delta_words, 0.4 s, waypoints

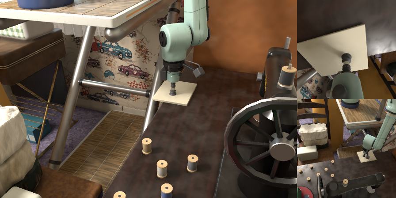R 72 451 776, 0 100 0, -39 0 -92, 0. Camera 1138, -1 52 86, 100 2 0

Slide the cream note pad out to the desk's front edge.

R down 2 tipaway 0 open 40
